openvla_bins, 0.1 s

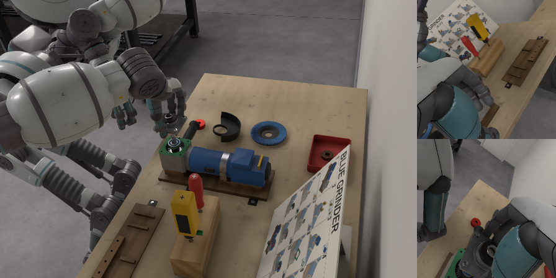R -103 -48 1041, 10 75 66, 32 -65 69, 67, tips 22 14 153, 34 102 155, 9 102 154. L -248 -61 1083, 11 76 64, -64 -44 63, 40, tips 22 -28 153, 34 -88 155, 9 -89 154. Base. Camera 817, -9 -76 -65

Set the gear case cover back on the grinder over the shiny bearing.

128 129 128 128 128 128 111 128 128 128 128 128 128 128 128 128 128 128 128 128 128 128 85 128 128 128 128 128 128 128 128 128 128 128 128
